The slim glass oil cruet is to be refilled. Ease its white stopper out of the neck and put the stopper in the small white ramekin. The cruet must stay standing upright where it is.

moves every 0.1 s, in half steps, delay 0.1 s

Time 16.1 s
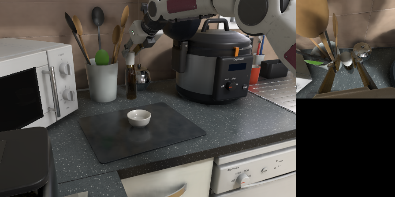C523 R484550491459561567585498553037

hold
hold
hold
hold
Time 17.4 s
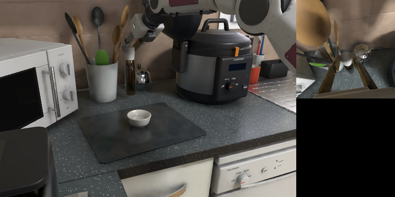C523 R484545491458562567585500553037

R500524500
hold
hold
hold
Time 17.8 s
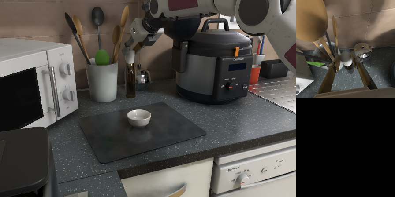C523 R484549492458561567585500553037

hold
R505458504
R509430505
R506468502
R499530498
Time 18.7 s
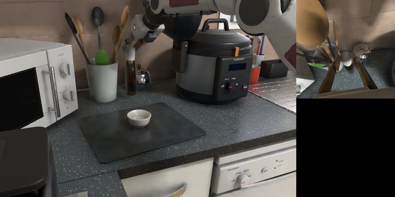C523 R485543492458561567585500553037

R498520499
R504468501
R502474499
R497526497
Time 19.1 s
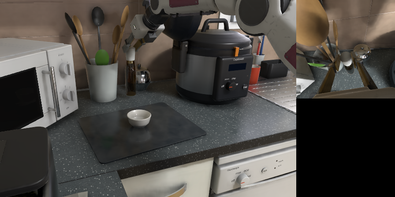C523 R485543492458561567585500553037

R493554496
R495540496
hold
hold
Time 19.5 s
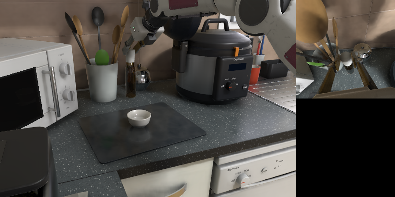C523 R484549492458561567585500553037

hold
hold
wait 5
R505456504
R511414507
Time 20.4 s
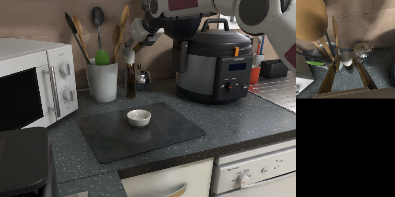C523 R484548492458562567585500553037

R514402508
R507468504
R498548499
R491608495
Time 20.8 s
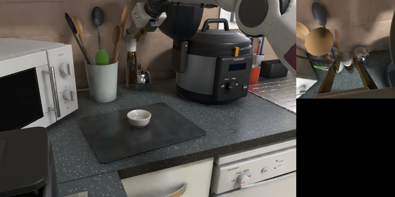C523 R485540492458562567585500553037

R491596494
R499520498
R506438502
R511386505
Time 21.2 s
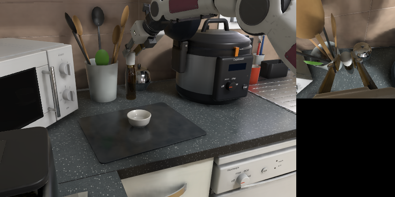C523 R485547492458561567585500553037

R505426504
R496508499
R489578495
R489578493
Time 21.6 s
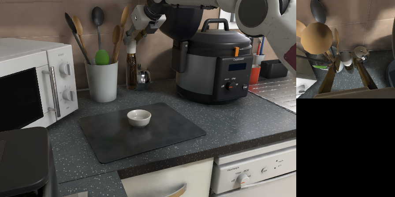C523 R485541492458562567585500553037

hold
hold
hold
hold
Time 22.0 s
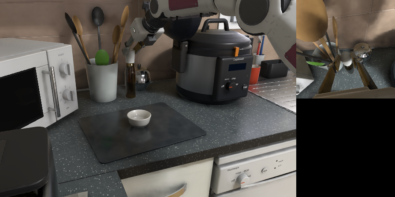C523 R484549491458561567585500553037

R500494500
R503464503
R507442506
R503482503
R498536499
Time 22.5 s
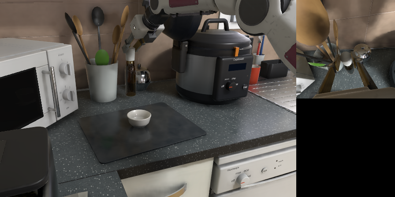C523 R485543492458562567585500553037

R500520500
R504470501
R502480501
R497530497
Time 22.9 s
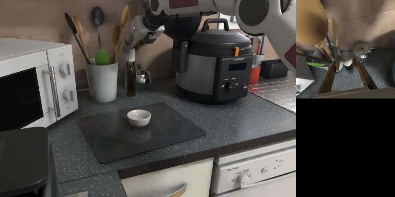C523 R485544492458561567585500553037

R498520499
R504468501
R502478501
R499528498
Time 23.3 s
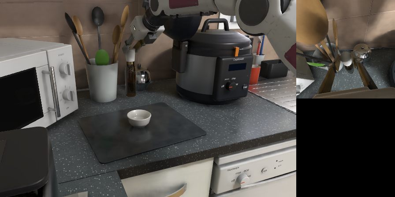C523 R485544492458561567585500553037

R498520499
R504470501
R502480501
R499530498
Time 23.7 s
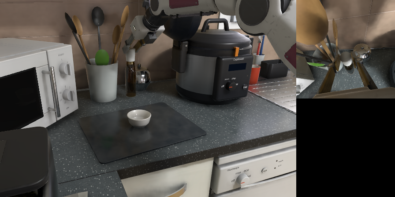C523 R485544492458561567585500553037

R498520499
R502470501
R502478501
R497528497
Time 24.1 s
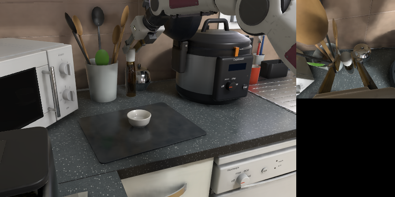C523 R485544492458561567585500553037

R498518499
R501468502
R502470501
R497520497
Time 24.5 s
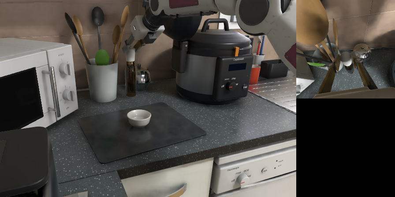C523 R485543492458561567585500553037

R495548496
R497536497
hold
hold
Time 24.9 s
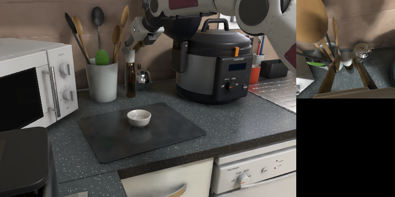C523 R484549492458561567585500553037

hold
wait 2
R500502500
R500504500
hold
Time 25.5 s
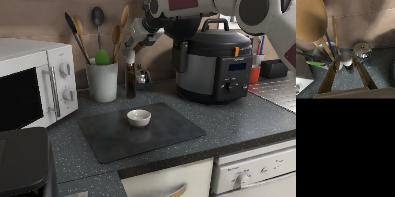C523 R484549492458561567585500553037

R500504500
hold
hold
hold
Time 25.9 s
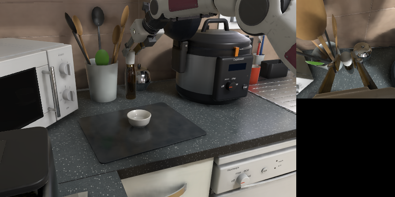C523 R484550492458561567585500553037

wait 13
R505454504
R511408507
R511410507
R504488501
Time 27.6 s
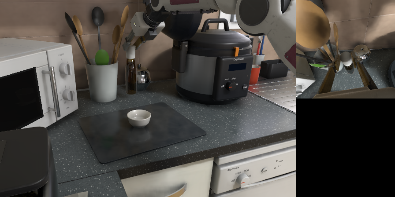C523 R485539492458562567585500553037

R495572496
R491604495
R497542497
R504456501
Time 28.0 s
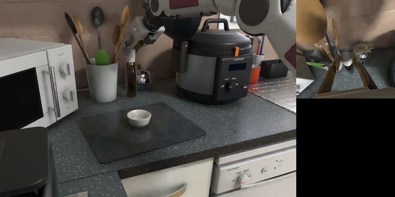C523 R484550492458561567585500553037

R509392505
R507428504
R500512500
R493590496
